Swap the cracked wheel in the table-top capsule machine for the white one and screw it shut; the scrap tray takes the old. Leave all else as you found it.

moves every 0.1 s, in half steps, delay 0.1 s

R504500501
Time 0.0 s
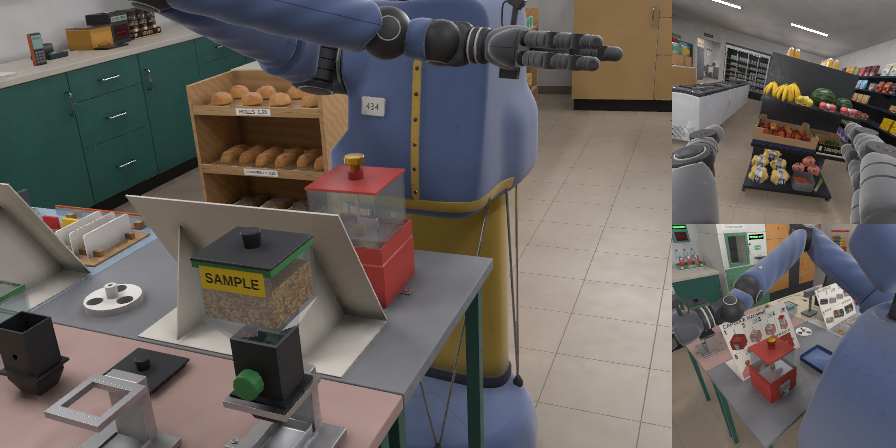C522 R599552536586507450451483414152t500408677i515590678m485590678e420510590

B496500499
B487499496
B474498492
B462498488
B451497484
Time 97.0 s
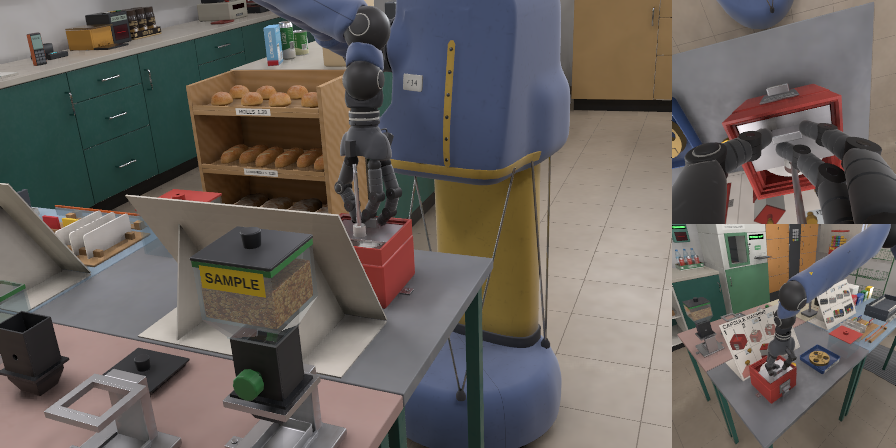C522 R505631590494599488573496432018t500474676i515528678m485500676e438502670

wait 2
Rt500512496i500483494m500497498
hold
Rt500508498i500489497m500498499
R502498501500502500500t500502500i500497500m500499500
Rt500499500i500501500m500501500
Rt500498500i500502500m500502500
Rt500497500i500503500m500504500
Rt500495500i500505500m500508501
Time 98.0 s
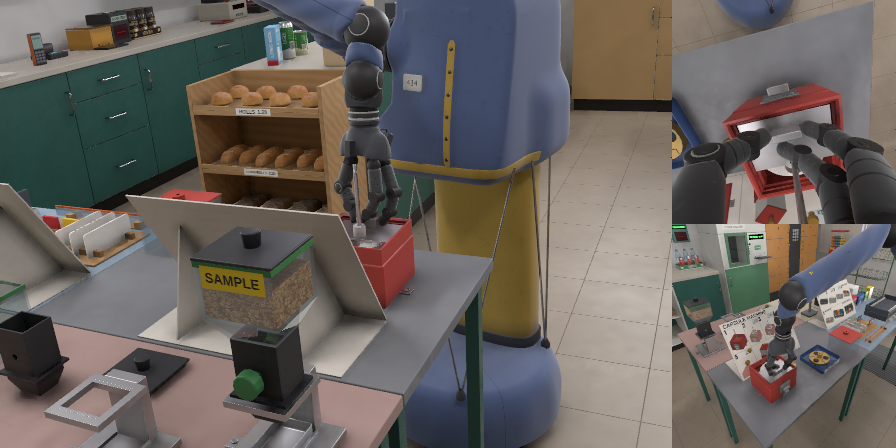C522 R505631590495599488572496431023t500471676i515531678m485502675e438502670

R504496501t500487500i500513500m500529502
R504492501t500490500i500509500m500526502
R505484504500498500500t500496500i500503500m500524501
R506468508t500501500i500497500
R503456518499494502500t500496500i500501499m500512500
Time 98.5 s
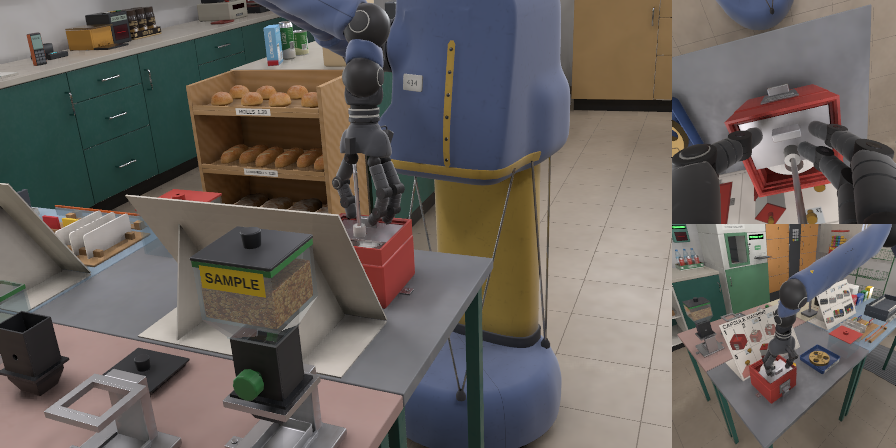C522 R506628590495599488573495432053t500461677i515540679m485534678e438500672

R493450531499482504500t500487500i500511499m500517500
R475456543498468508500t500479500i500519500m500522500e482460553
R451466552497448512500t500475500i500524500m500526500e471460569
R435480558497434516500t500473500i500526500m500526500e460468578
R419490562498422520500t500474500i500527500m500526500e452478586
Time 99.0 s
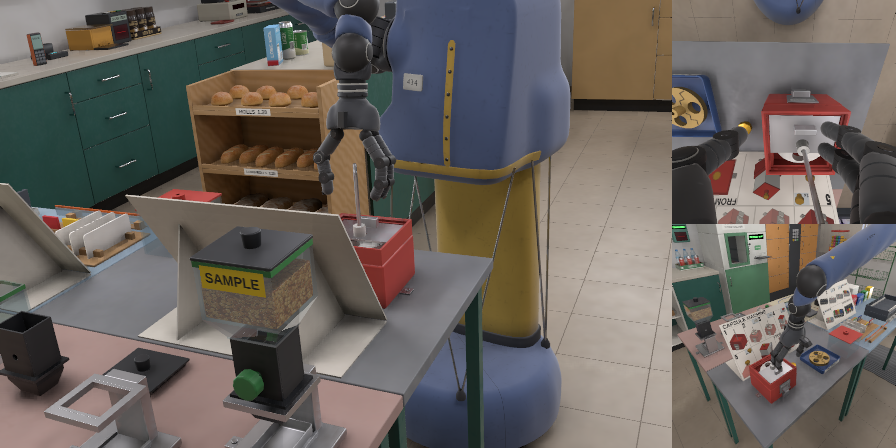C522 R496618602492598482593501463112t500432677i515566679m485566679e432490687

R413494562497418524500t500477500i500519501m500519501e449484594
R411496561498416527500t500487500i500511500e448488597
R410496563500416529500i500508499m500508499e448494599
R413496562500418529500t500498499e447498601
R415498561502422530500m500504499e449506602
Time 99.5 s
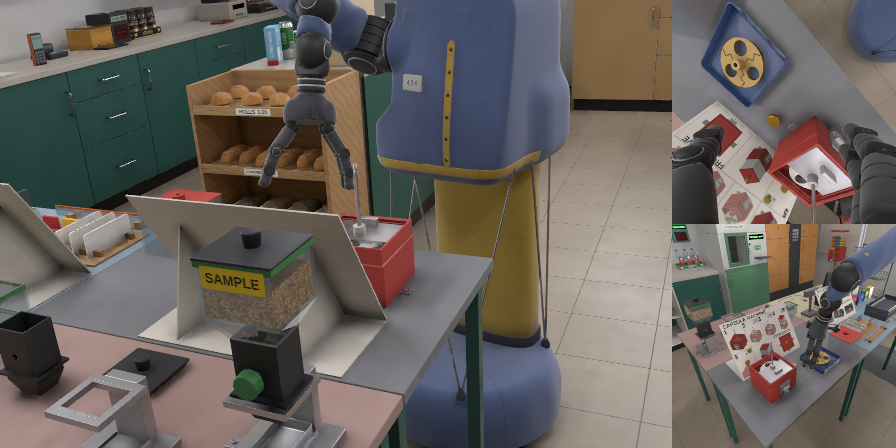C522 R471618618487595472590524537152t500409677i515590678m485589678e418486714

R417498557501426532500e453512601
R421498556503428532500t500499500e453518601
R423496555503430532500e455522603
R423498555503432532500e458528606
R424500553504434535500
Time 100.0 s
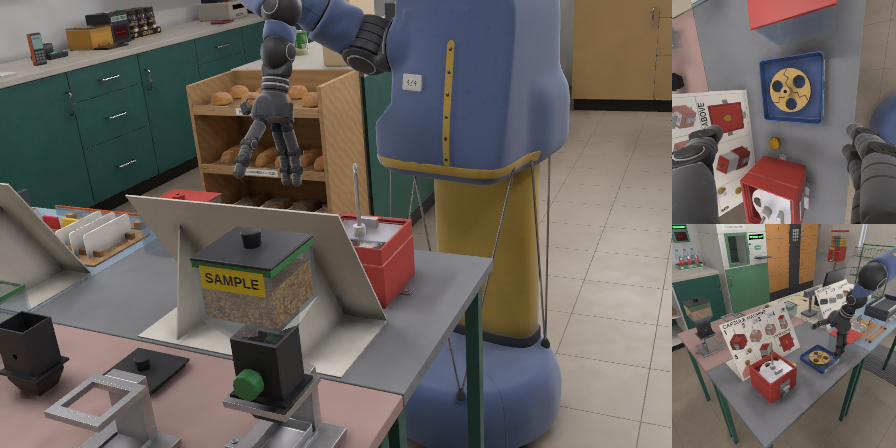C522 R449618632482591463538541583152t500408677i515591678m485591678e406491742

R428500552504436535500
R429500550506436535500
R428500552506438537500e468552614
R429500550506440537500e475554614
R431500549506442537500e477564614
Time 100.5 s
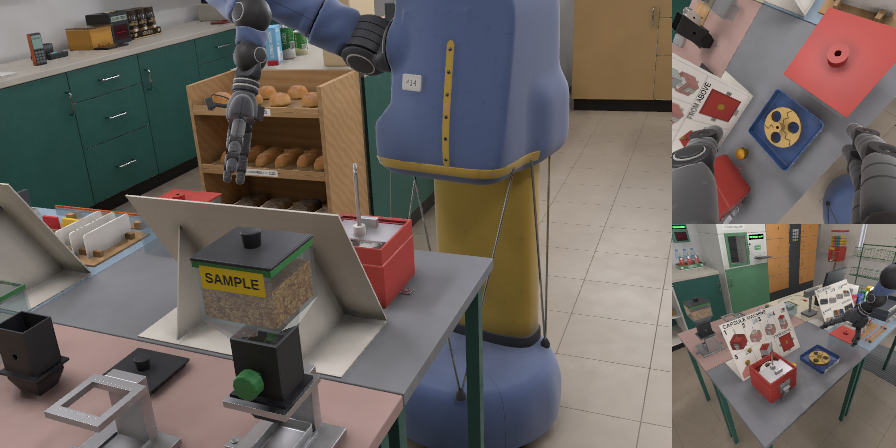C522 R429618646478586455473539588152t500408677i515591678m485591678e398503771

R434502547506444537500e479572615
R434504545508446538500e482578609
R437508544508448538500e487586607
R434516541508448538500e492592604
R435522535508450538500e496590599
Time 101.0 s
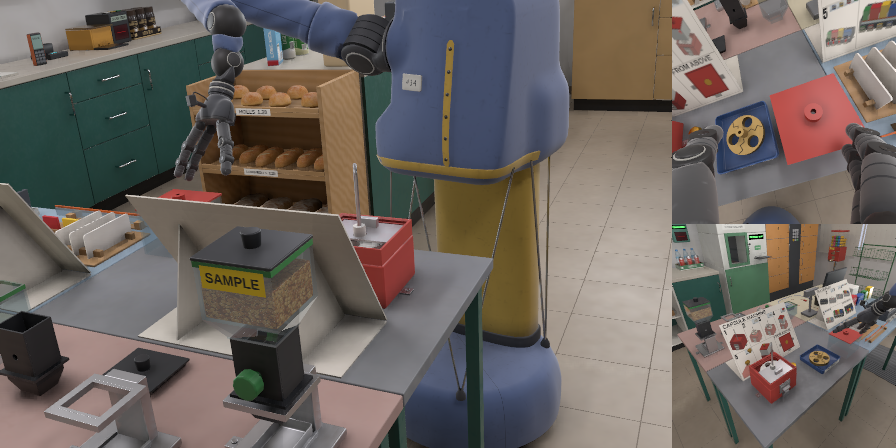C522 R410621658474581448424516563152t500408677i515591678m485591678e394523800

R446528521505460531500e495590567
R461532505504474522500e489580543
R478526496503486511500e489558516
R492516491501496504500e492534506
R500506494e495522503
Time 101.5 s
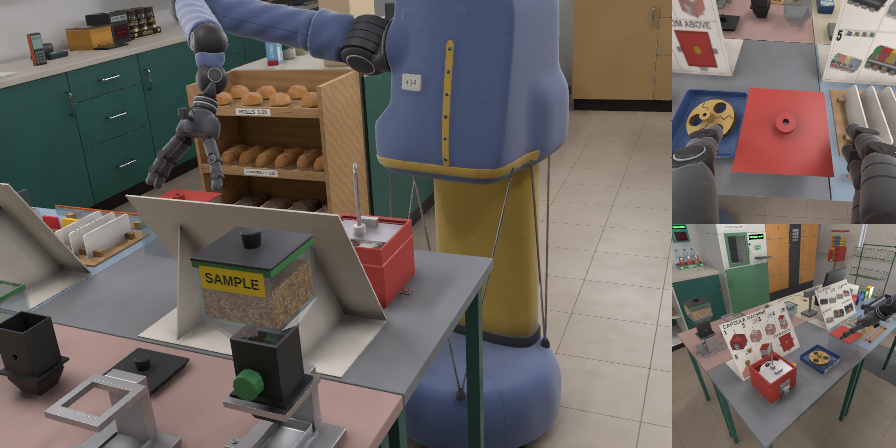C522 R400628659473579445410500544152t500408677i515591678m485591678e392538808

hold
hold
hold
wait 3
R504494499
hold
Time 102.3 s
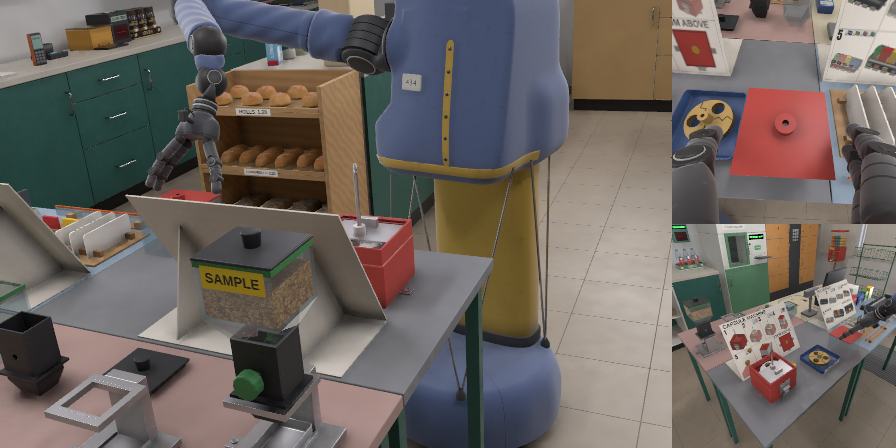C522 R400628659473579445411500545152t500408677i515591678m485591678e391539807

R502496499
hold
hold
R501502498
R498506493e495522503
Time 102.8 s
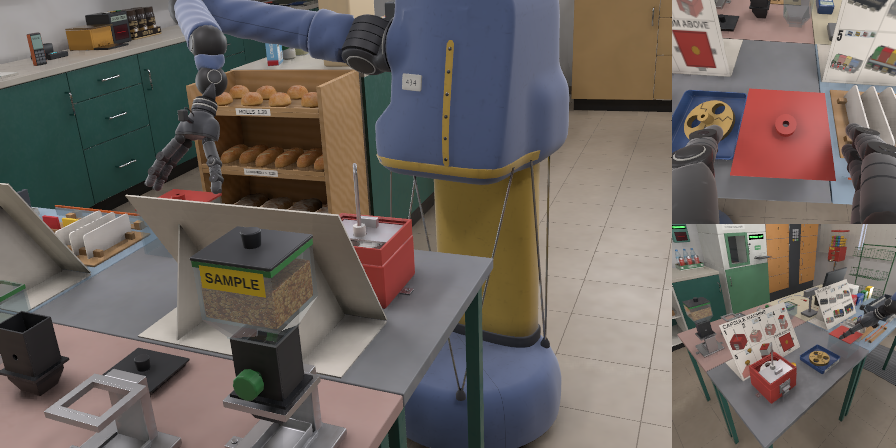C522 R400628659473579445411500545152t500408677i515591678m485591678e391539807

R493516488499500502500e491532495
R491524483e488536490
R489526480e487540486
R492526479e488538490
R494522484e492532493
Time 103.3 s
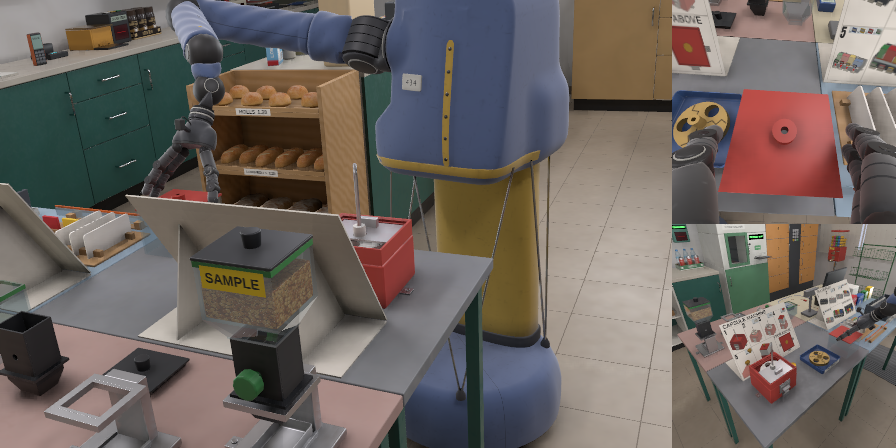C522 R397634654472579445411500545152t500408677i515591678m485591678e388546803

R495516488e494528498
R498506493
R501502496t500504500i500495500m500495500
R503498497t500512500i500487500m500487500
Rt500512500i500488500m500488500
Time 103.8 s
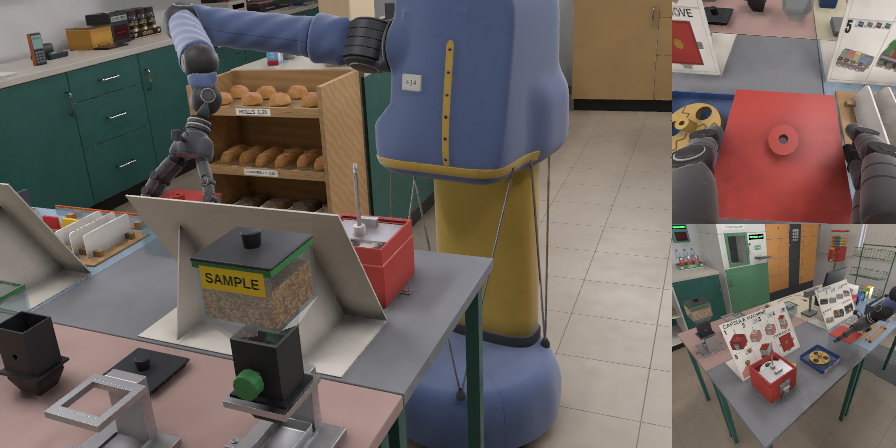C522 R396638652472579445411500545152t500411677i515587678m485587678e387549801

Rt500510500i500495500m500491500
Rt500502501i500496501m500498501
Rt500514505i500486504m500489504
Rt500527506i500476505m500479505
Rt500531505i500474504m500476504
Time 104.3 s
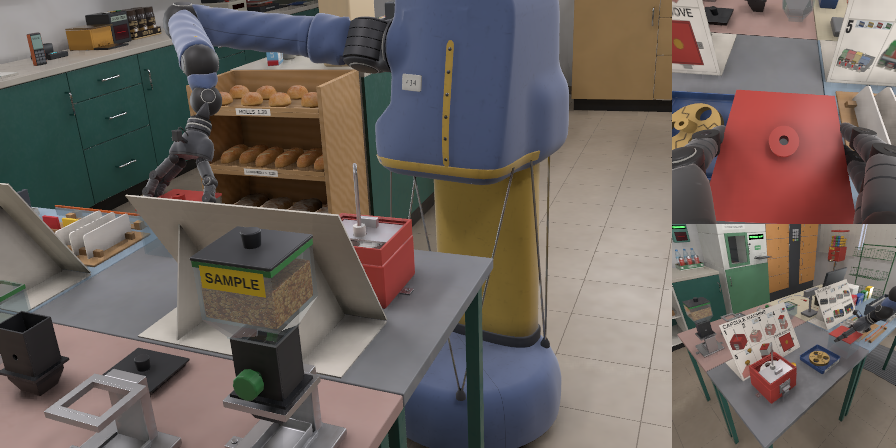C522 R396638652472579445411500545138t500418677i515579678m485579679e387549801

R502494499t500533504i500472503m500475503
R502484499
R502466499
R509446498
R522428490
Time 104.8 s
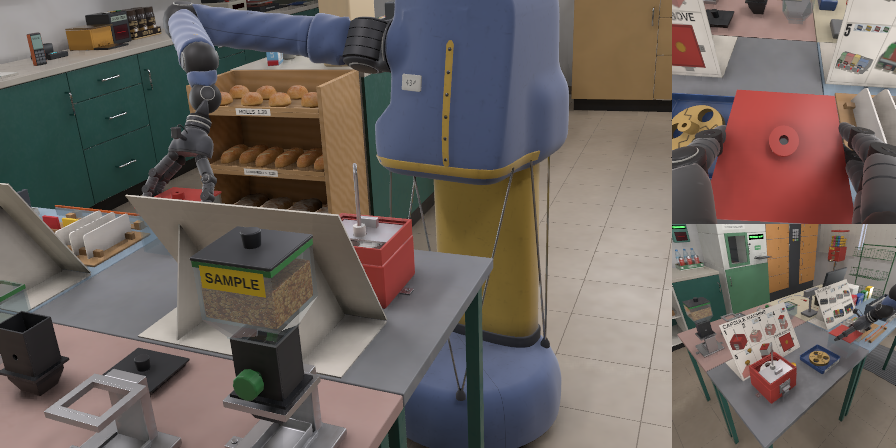C522 R396634652472579445411500545137t500419678i515579679m485577679e388547801

R534416477e502450473
R553414461
R570420452
R583426445e503422411
R586432442e509418405
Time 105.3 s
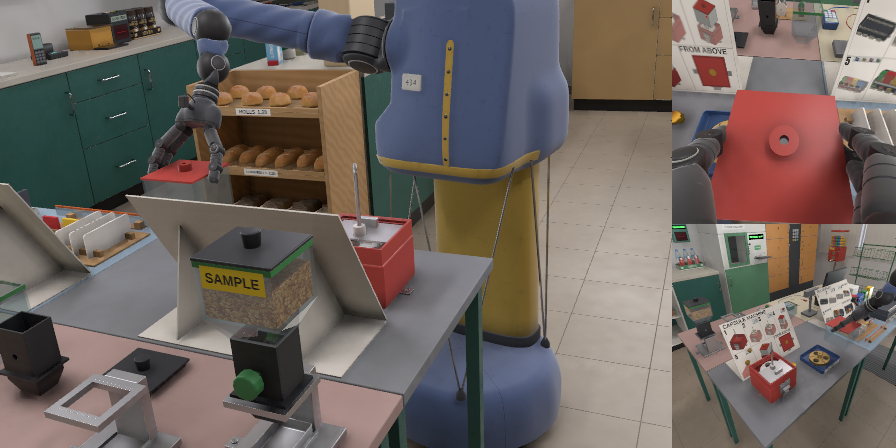C522 R409614643472578445411500545137t500419678i515579679m485578679e388529785

R587434440e516420405
R587436440e522424404
R588436441e528426406
R588438441e534428408
R588440441e539430409
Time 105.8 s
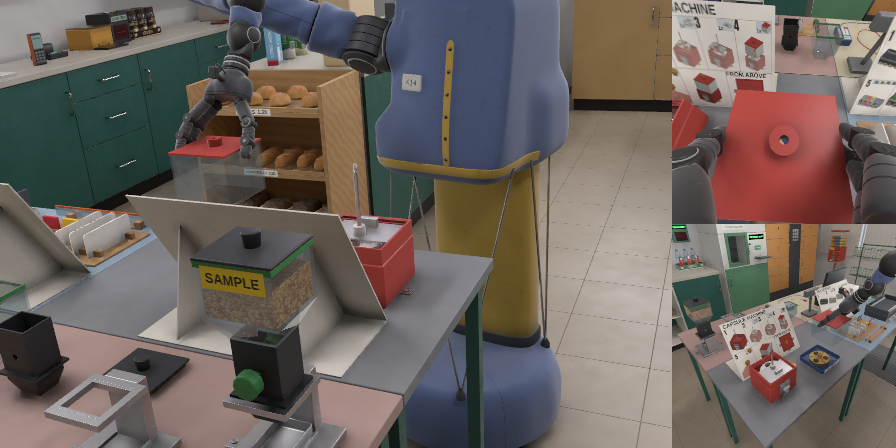C522 R432598627472579445411500545137t500419678i515579679m485578679e395507757

R588442441e544434413
R591442439e548436414
R591442439e552442417
R593440438e558442417
R594444436e562446418
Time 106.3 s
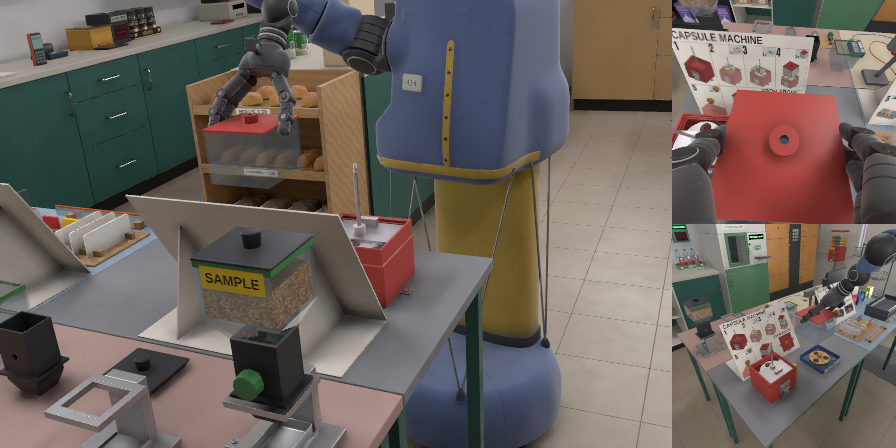C522 R455583611472579445411500545137t500419678i515579679m485578679e410488733

R594444436e565452421
R593448438e564458423
R593452438e565462428
R594454436e570466427
R594464436e571472429
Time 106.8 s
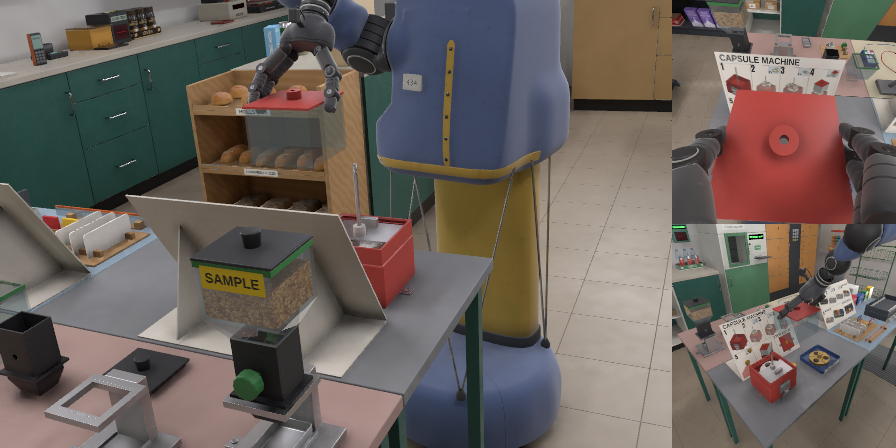C522 R479571594472579445411500545137t500419678i515579679m485578679e430475711

R591474439e583462439
R580498449e584462450
R564520459e562482452
R541548475498498499500e525512449
R520570487e502528451
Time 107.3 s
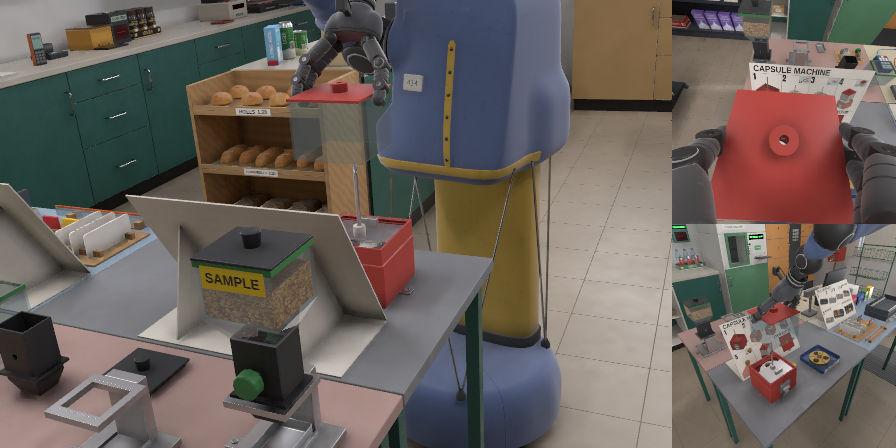C522 R500571580472579445411500545137t500419678i515579679m485578679e449469696

R507582496e493536454
R504584499e490540455
R506574502e491538460
R505564504e492534464
R503548503e493528473
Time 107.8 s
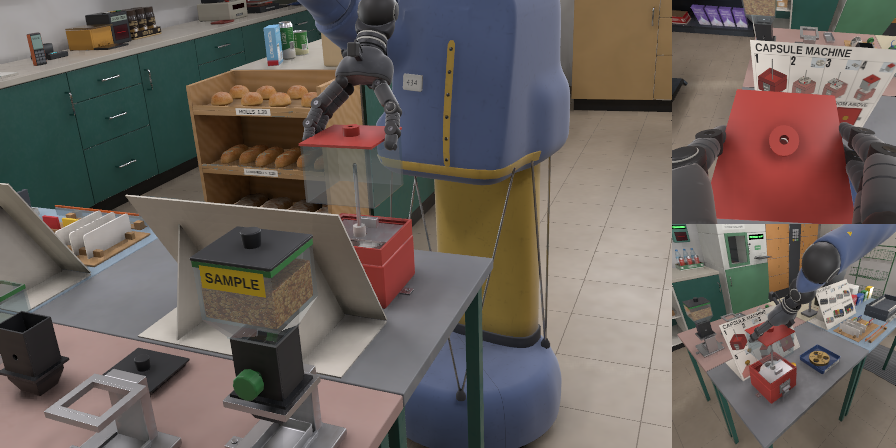C522 R501592578472578444410500544137t500419678i515579679m485578679e448477685

R501536502e493522481
R501522502
R504510501
hold
hold
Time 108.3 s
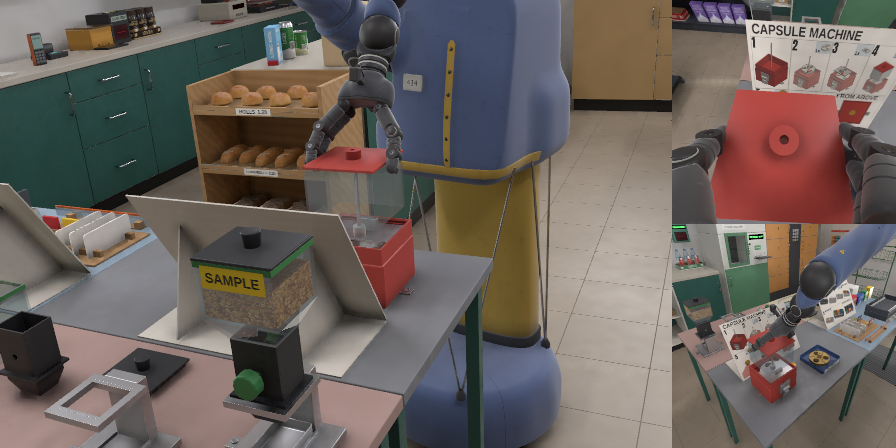C522 R501600579473578444410500544137t500419678i515579679m485578679e447480682

hold
hold
hold
R504498501
R503498503
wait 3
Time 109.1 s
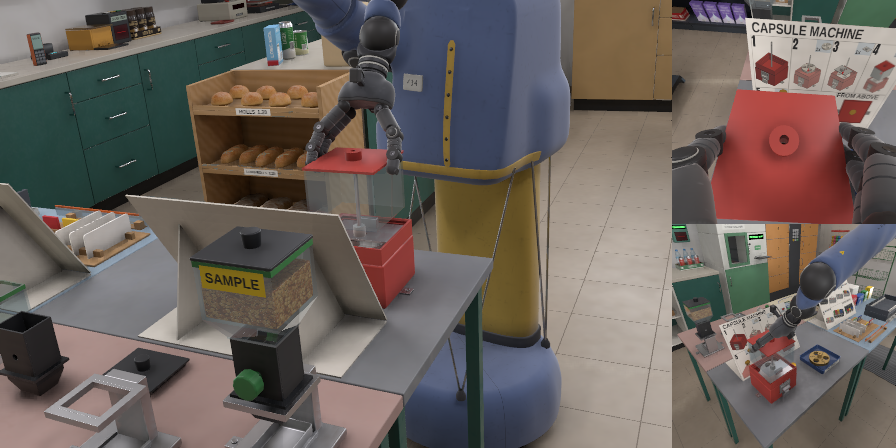C522 R501600579473578444410500544137t500419678i515579679m485578679e447480682

R504498501
R504500501502500501500
R504504501
R504506501502500501500
R504508501
R504506501
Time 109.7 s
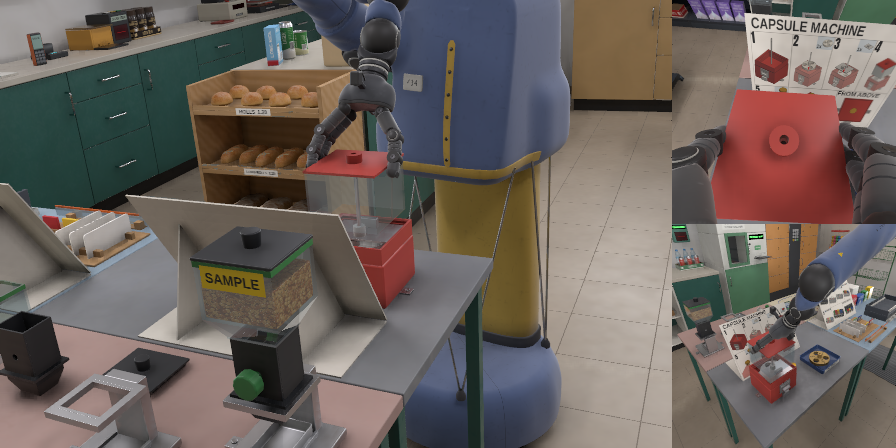C522 R501602579472579445410499544137t500419678i515579679m485578679e447481681

R504506501
R504508501
R502508501
R502508501
R502506501
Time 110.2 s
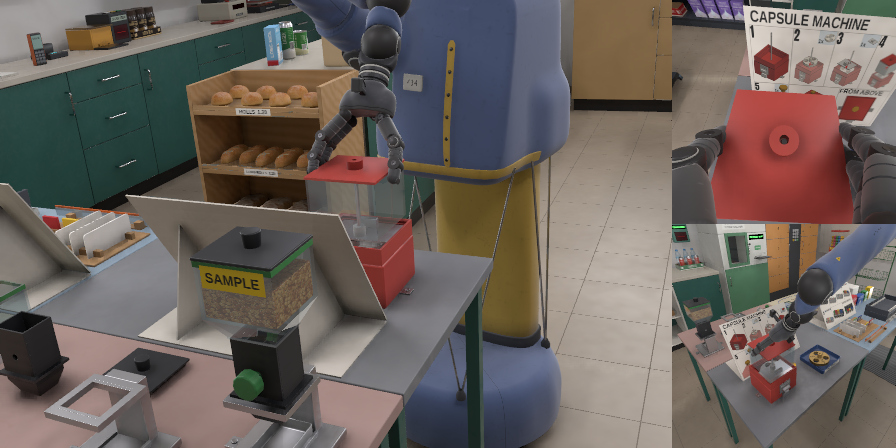C522 R501605579473579445410499544137t500419678i515579679m485578679e447483679

R504506501
R504506501
R504508501
R502508501
R502508501
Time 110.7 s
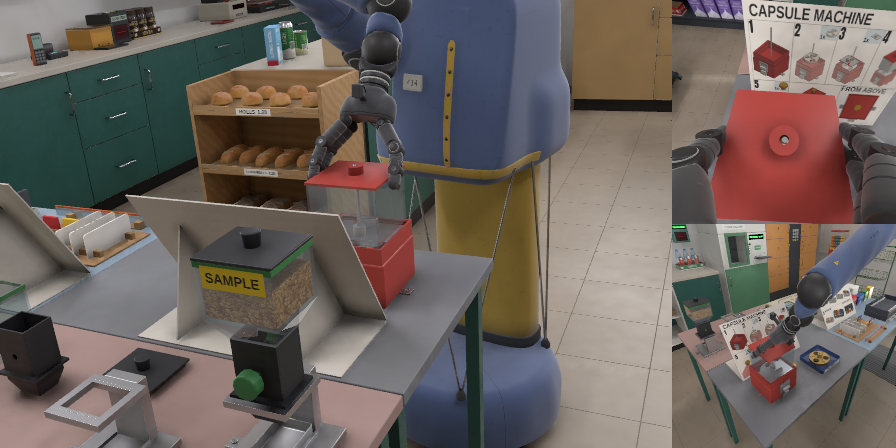C522 R501608579472579445410499544137t500419678i515579679m485578679e447485677

R504508501
R504506501
R504504501
hold
hold
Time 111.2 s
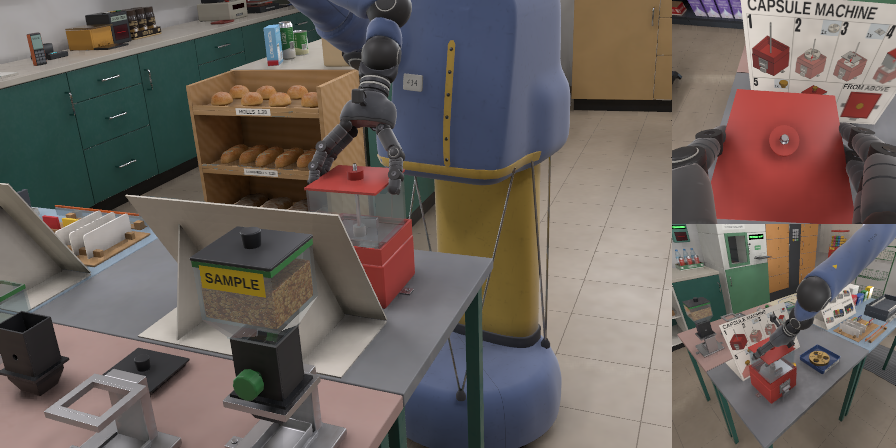C522 R501610579473579445410500544137t500419678i515579679m485578679e447486677

R502496501
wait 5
R504498499t500516503i500486502m500487502
Rt500501500i500500501m500500501
Rt500499500i500501500m500501500
Rt500498500i500502500m500502500
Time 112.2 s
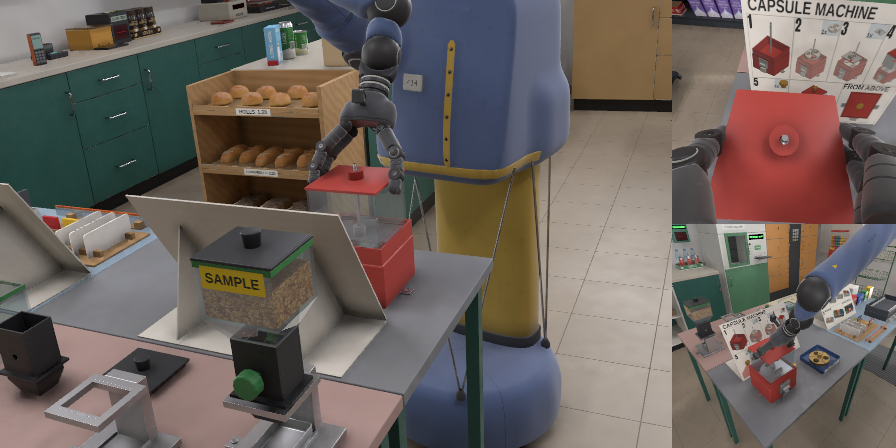C522 R501610579473579445410500544141t500417677i515581678m485580678e447486676

R503494503t500497500i500503500m500502500
R506488508t500493500i500506500m500508500
R509476517t500493500i500508500m500510500
R512462524498502499500t500501500i500495500m500495500
R504446530492504491500t500512500i500488500m500488500
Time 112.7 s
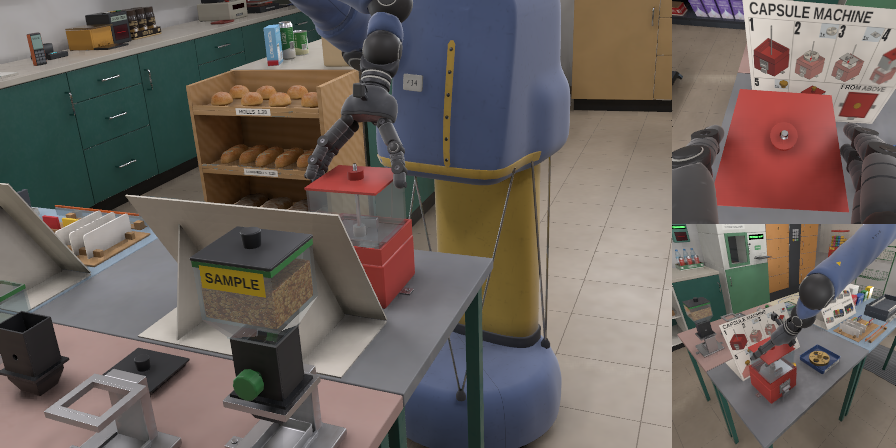C522 R502605582473579445411500545152t500410677i515587679m485587679e447483680

R490438533486508483500e454480570
R462444530476514474500t500510499i500490499m500490499e430486594
R443454525466520467500t500507499i500489499m500489499e400514606
R420478522461524461500t500506500i500489500m500489500e374556602
R409506519462528460500t500507500i500488500m500488500e362588595
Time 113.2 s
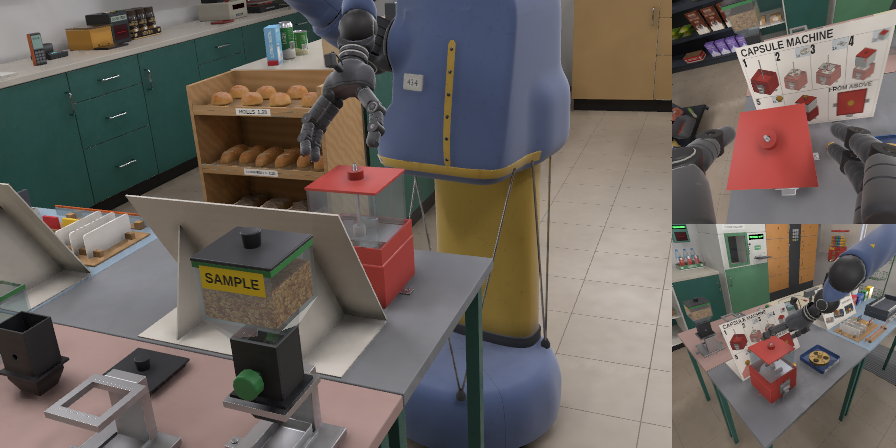C522 R491593589481569430422532553118t500426677i515567678m485567678e427483703

R408538516469530457500t500508500i500487500m500487500e373606577
R419568514477532458500t500508500i500488500m500488500e394612554
R436588510489534459500t500509500i500488500m500488500e421604527
R454598507499534460500t500509500i500488500m500488500e444592506
R468594503513532462500t500509500i500488500m500488500e472564488
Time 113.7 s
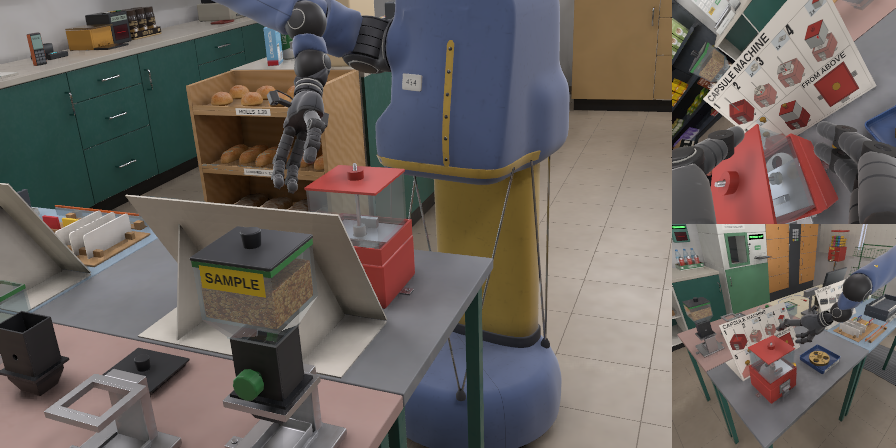C522 R471611592484564425459565564086t500439677i515548678m485548678e403508714

R479588502529530465500t500510500i500495500m500495500
R488574499543528469500t500510500i500495500m500495500
R491560495552524474500t500511500i500496500m500496500
R495550494557522477500t500512500e535498431
R497548495561522478500t500504499i500495499m500495499
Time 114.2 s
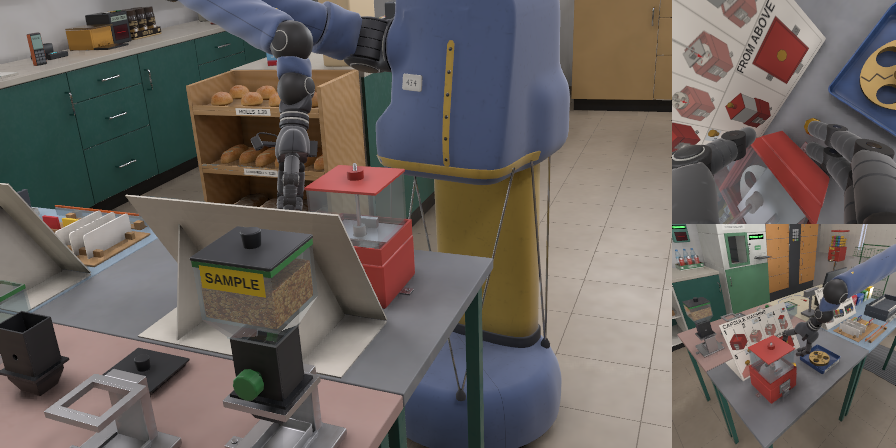C522 R466631592490590458494542591061t500456677i515539678m485540678e406513702

R500546494558520482500t500501500i500499500m500499500
R500544494550516486500t500505499i500497500m500497500
R499544496541512489500t500513498i500493499m500493499
R501544496527508493500t500502500i500501500m500501500
R502536499513504498500
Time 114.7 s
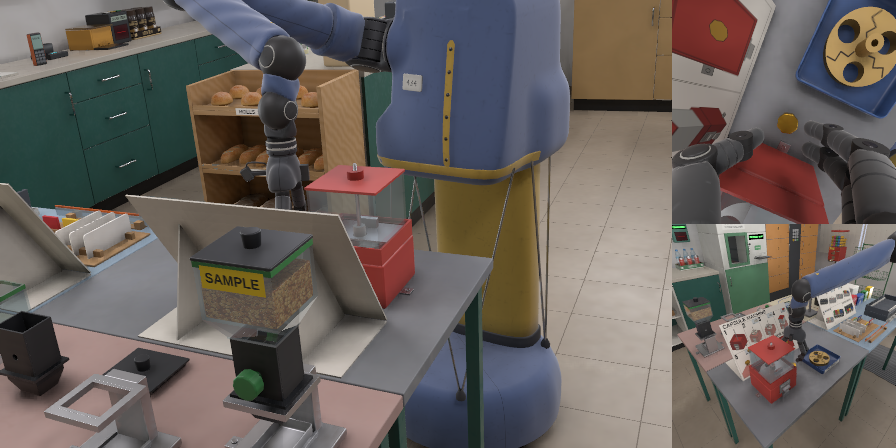C522 R466644592500600498511502599046t500465675i515534677m485534677e415519683

R502524501
R502510501
hold
hold
hold
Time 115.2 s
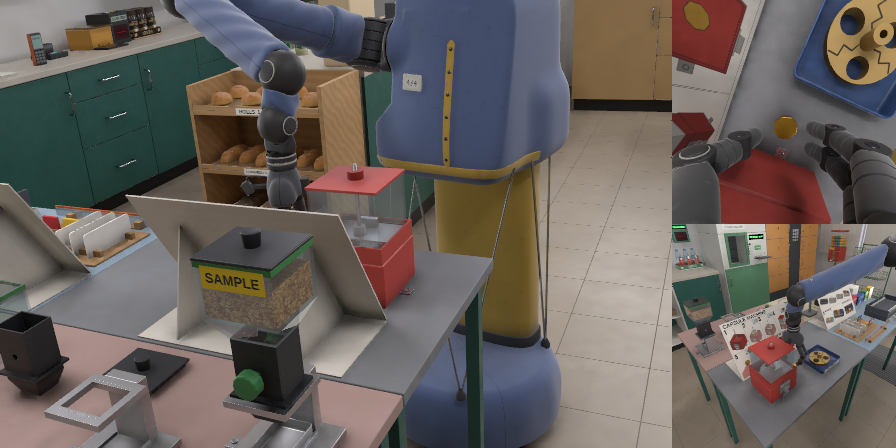C522 R466648592500600500511500599055t500460676i515538678m485538678e416521681

R502504501
R501512502502502501500e502508492
R501524502e500514492
R502530501500500500500e497522491
R501532502e494526492
R501528502e496522493
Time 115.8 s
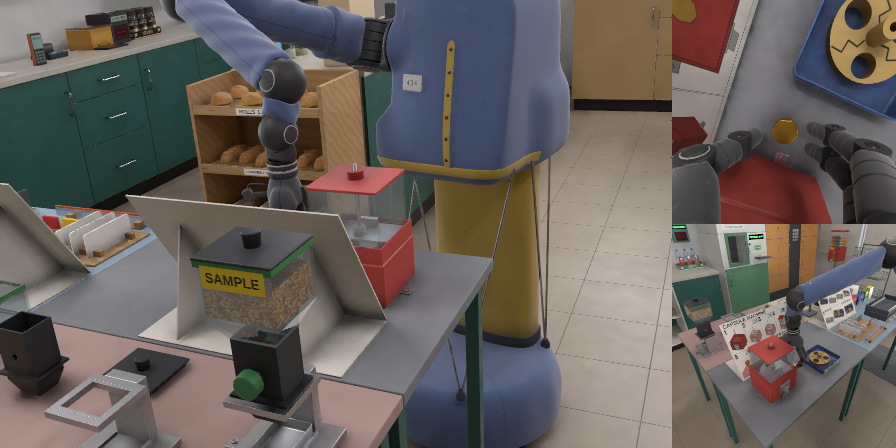C522 R466654592500600500511500599055t500460676i515538678m485538678e415525679

R504518501
R502506499t500504500i500496500m500496500
R502500499t500512500i500489500m500489500
R502500501i500489500m500489500
Rt500512500i500489500m500489500
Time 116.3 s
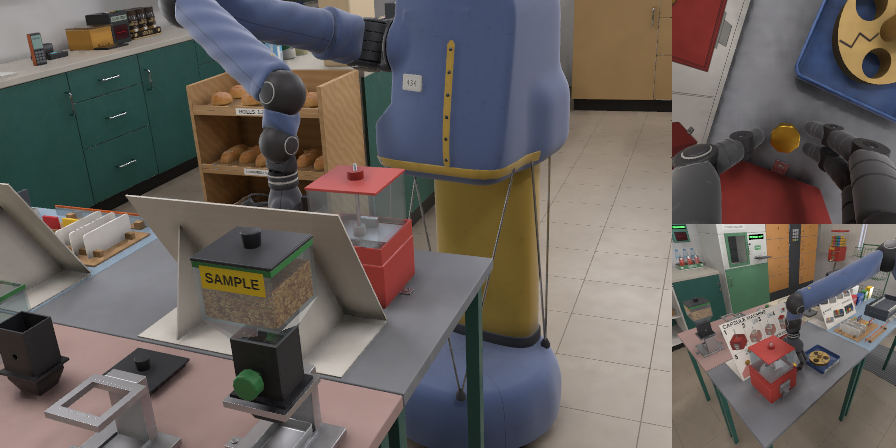C522 R466658592500600500511500599041t500468676i515531678m485532678e415526678

Rt500503500i500498500m500498500
Rt500510497i500494498m500493498
Rt500519492i500487495m500486495
Rt500524490i500482494m500481494
R504492501m500481493
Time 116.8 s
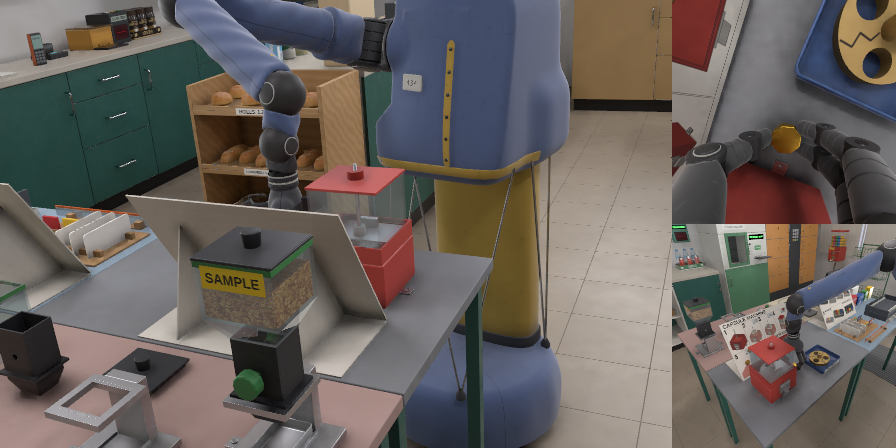C522 R466658592500600500511500599028t500475676i515525677m485527677e415527678

R504482501t500524490i500480493m500479493
R502460501i500481494
R502440501
R504416499
R504398499e512442522
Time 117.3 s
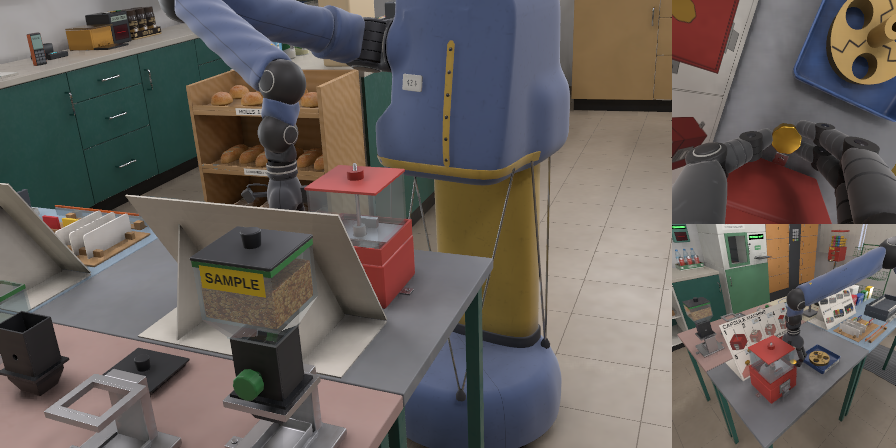C522 R466649592500600500511500599028t500475675i515525677m485526677e416520681

R507386498t500526489i500480493m500478492e518436522
R511382497e522438519
R516384494502494501500e527440516
R519388493502482501500e531438513
R523398494502460501500e536438511
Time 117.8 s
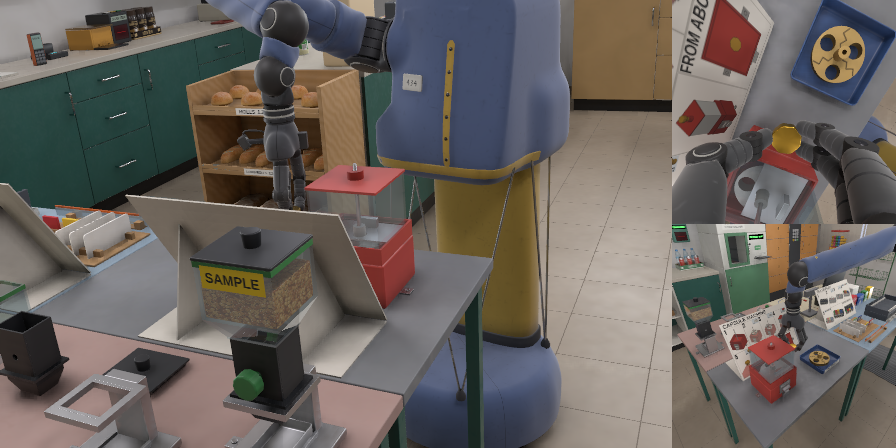C522 R468619591500600500508500600027t500475675i515525677m485526677e422502687

R525410493502440501500e539440507
R526422491502420501500e544440507
R526430491500406500500e546442505
R529434492500400500500e548444506
R534438491502400501500e553446503
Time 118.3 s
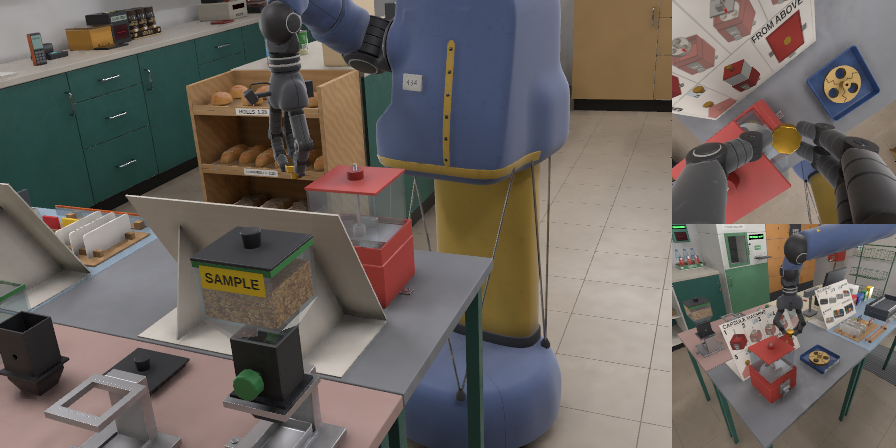C522 R474598589500600500444500583027t500475675i515525677m485526677e434485690

R537440488502400501500e558446501
R544440486501396498500e562446502
R548444485501394498500
R553452484500394500500
R558464482500394500500
